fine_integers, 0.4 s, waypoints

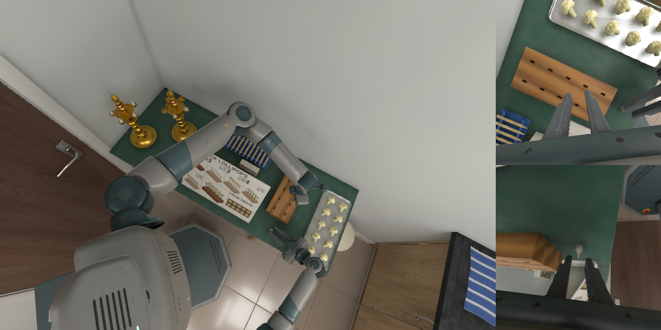R 533 14 45, -31 76 -57, -92 -38 0, 26. L 665 133 170, 12 -4 -99, -29 -96 0, 26. Base. Camera 284 30 1227, 19 29 -94, 93 -35 9
53292,1361,4469,-20026,13346,10385,2610,66482,13330,17005,30816,-4590,2000,2610,0,0,0

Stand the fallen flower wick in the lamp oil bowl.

52209,-6833,7199,-20012,13326,10431,2610,61293,4351,16367,30978,-2637,3026,2610,1,-5,0
